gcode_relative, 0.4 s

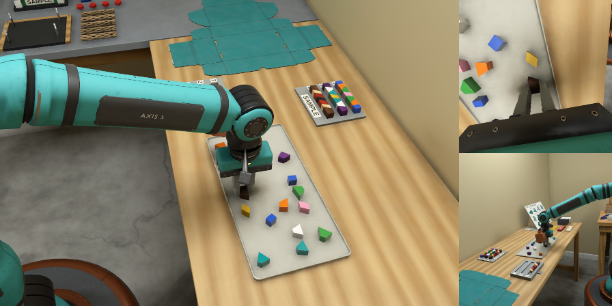R 586 -128 26, 0 0 -100, -91 41 0, 18. Camera 215 -580 758, 41 55 -73, 80 -60 0

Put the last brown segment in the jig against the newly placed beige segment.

G91 G1 X9.8 Y35.6 Z33.7 A0.3 B0.6 C0.0 S13.1
